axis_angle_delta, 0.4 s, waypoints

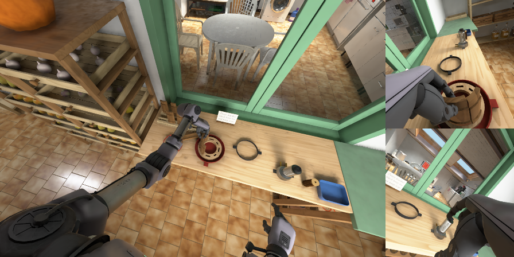R 330 -290 253, 46 -6 -88, 88 -12 47, 46, tips 15 5 125, 24 88 126, 5 44 74, -11 40 66, -27 37 60. L 564 145 175, -32 -14 -94, -58 81 7, 0, tips 15 -36 124, 21 -55 125, 5 -45 63, -12 -43 55, -28 -40 51. Base. Head 28 61. Camera 218 31 925, 43 23 -87, 47 -88 0

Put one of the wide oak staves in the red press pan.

right thumb: 0.0 0.0 0.0; index: 0.0 -0.1 0.0; middle: 0.0 0.1 0.0; ring: 0.0 -0.1 0.0; little: 0.0 -0.1 0.0
left position: 0.0 0.0 -1.1; thumb: 0.5 -1.8 -0.6; index: -0.1 1.7 -0.8; middle: 0.0 0.0 0.0; ring: 0.0 0.0 0.0; little: 0.0 0.0 0.0
base: 0.0 0.0 0.0
head: -0.1 0.0
